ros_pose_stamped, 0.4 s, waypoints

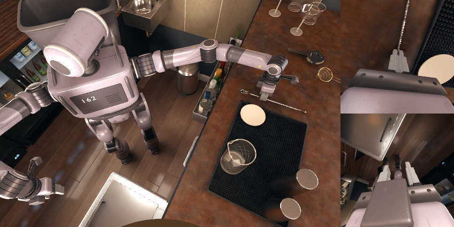R 478 -245 1143, 0 2 -100, -4 -100 -2, 44. L 361 727 1124, 10 9 -99, 73 -69 1, 3. Camera 714 173 1924, -46 12 -88, 32 95 -4
right_pose: {position: {x: 0.4778, y: -0.2450, z: 1.1428}, orientation: {x: -1.000, y: 0.021, z: 0.002, w: 0.011}}
right_gripper: {position: 0.0445}
left_pose: {position: {x: 0.3608, y: 0.7275, z: 1.1240}, orientation: {x: -0.916, y: -0.396, z: -0.064, w: 0.023}}
left_gripper: {position: 0.0034}

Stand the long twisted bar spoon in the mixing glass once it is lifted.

right_pose: {position: {x: 0.4870, y: -0.1938, z: 1.1805}, orientation: {x: -0.973, y: 0.209, z: 0.032, w: 0.096}}
left_pose: {position: {x: 0.3592, y: 0.7206, z: 1.2069}, orientation: {x: -0.914, y: -0.390, z: -0.104, w: 0.043}}
left_gripper: {position: 0.0001}
